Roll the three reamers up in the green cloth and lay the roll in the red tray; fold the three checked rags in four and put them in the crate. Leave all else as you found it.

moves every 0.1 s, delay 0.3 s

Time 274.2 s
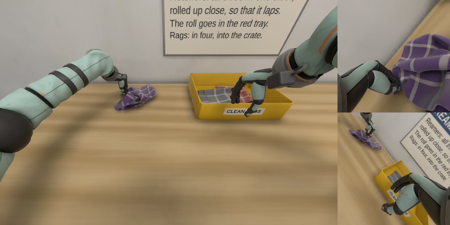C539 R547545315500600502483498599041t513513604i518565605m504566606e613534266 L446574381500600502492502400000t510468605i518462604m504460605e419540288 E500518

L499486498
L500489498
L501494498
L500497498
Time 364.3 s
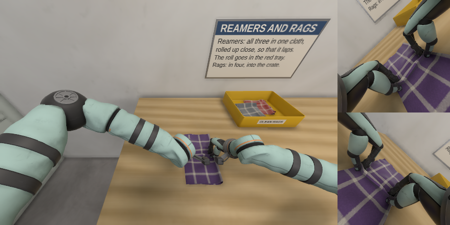C538 R545616325486599500485498599000t512530605i518540605m503544604e620573266 L519616324513599499487501401000t513471605i519459605m503458602e443539304 E500530

Rm501493497
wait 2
R500495499 L498496500
R500489499 L498490500
R500485500 L499487500
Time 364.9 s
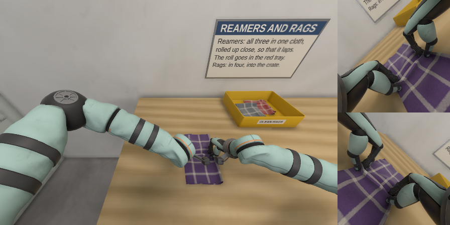C538 R545616325486599500486498599000t513530604i518541605m504544604e620573266 L519616324513599499487501401000t513470605i519459605m503458602e443539304 E500530

R499484499 L499485498
R499485498 L499485498
R499486498 L499487498
R499491499 L499491499
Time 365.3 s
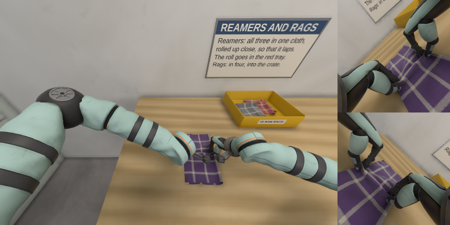C539 R545612325486599499485498599000t513530604i518541605m504544604e620570266 L518612324513599499487501401000t513470605i519459605m503457602e442537303 E500530

hold
hold
hold
hold
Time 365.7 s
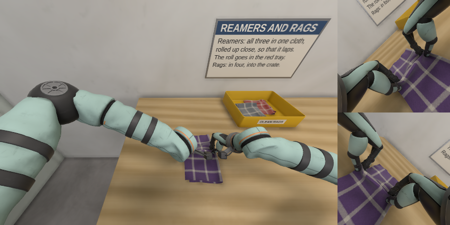C539 R545608325486599500485498599000t513530604i518541605m504544604e621568267 L519608324513599499487501401000t513470605i519459605m503457602e441534303 E500530

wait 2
R500493499 L498494499
R500488499 L498488499
R499483499 L498484499
R499480499 L498481499
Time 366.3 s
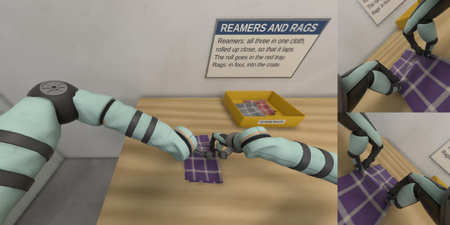C539 R545608325486599500485498599000t513530604i518541605m504544604e621568267 L519607324513599499487501401000t513470605i519459605m503457602e441533303 E500530

R499479499 L498479499e498484496
R499479499 L498479499
R499478499 L498479499
R499479499 L498480500
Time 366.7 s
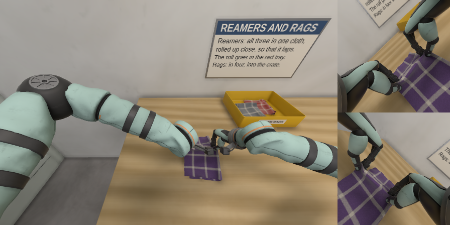C539 R545601325486599500485498599000t513530604i518541605m504544604e621564268 L518601324513599499487501401000t513470605i519459605m503457602e440529302 E500530

R499479499 L498480501
R500478500 L498480500
R500478500 L499479500
R499478500 L499479500
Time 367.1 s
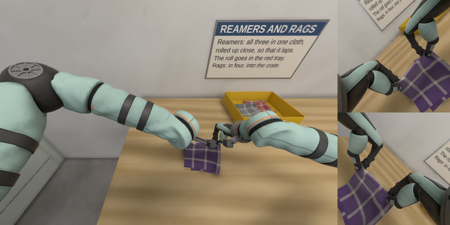C538 R545593325486599500486498599000t513530604i518541605m504544604e621559270 L518593325513599499487501401000t513470605i519459605m503457602e439523301 E500530

R499478500 L498479501
R500479501 L498479502
R500479502 L498479502
R500479502 L498480501
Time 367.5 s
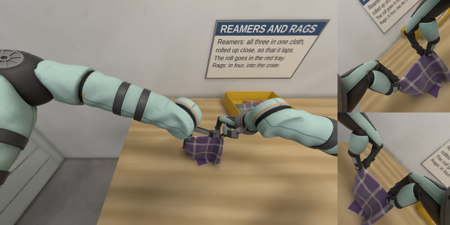C538 R545585326486599500486498599000t513530604i518541605m504544604e621553271 L518584325513599499487501401000t513470605i519459605m503457602e438518299 E500530

R500483501 L498483501
R500487500 L498488501
R500492500 L498494500
hold
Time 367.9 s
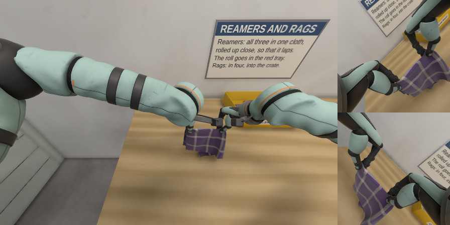C538 R545576327486599500486498599000t513530604i518541605m504544604e620548271 L518576326513599499487501401000t513470605i519459605m503457602e436514297 E500530

hold
hold
hold
hold
